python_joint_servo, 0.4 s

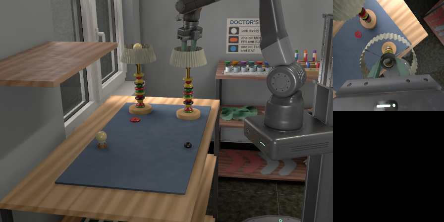R joints 49 23 86 -2 64 -165, 320 -405 303, 6 -11 -99, -89 -45 0, 42. Torso joints 454. Base. Camera 838 1338 699, -22 -91 -34, -97 24 -2
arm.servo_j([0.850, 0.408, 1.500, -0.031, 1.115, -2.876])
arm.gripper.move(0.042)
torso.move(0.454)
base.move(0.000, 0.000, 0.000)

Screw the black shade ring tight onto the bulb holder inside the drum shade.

arm.servo_j([0.864, 0.474, 1.420, 0.003, 1.249, -2.903])
arm.gripper.move(0.035)
